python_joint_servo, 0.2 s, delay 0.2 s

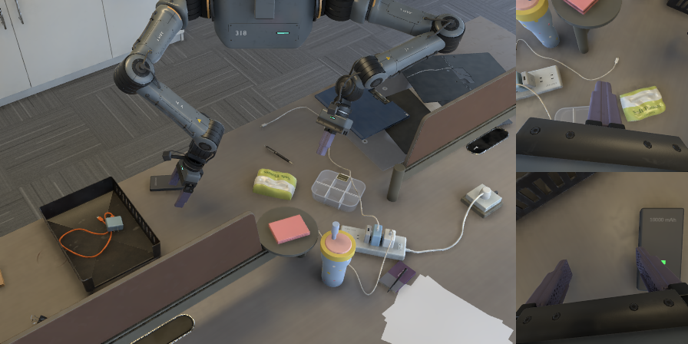R joints 82 27 -128 101 -76 -28 66, 401 -290 50, 12 -45 -88, -97 -26 0, 94. L joints 74 71 -93 139 -40 -32 -84, 414 173 245, 51 -39 -76, -65 -76 -5, 0. Torso joints 458. Base. Camera 1783 -77 1519, -71 3 -71, 3 100 1
right.servo_j([1.431, 0.474, -2.236, 1.764, -1.322, -0.494, 1.147])
right.gripper.move(0.094)
left.servo_j([1.288, 1.244, -1.625, 2.418, -0.697, -0.553, -1.462])
left.gripper.move(0.000)
torso.move(0.458)
base.move(0.000, 0.000, 0.000)

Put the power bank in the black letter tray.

right.servo_j([1.414, 0.506, -2.235, 1.813, -1.350, -0.502, 1.248])
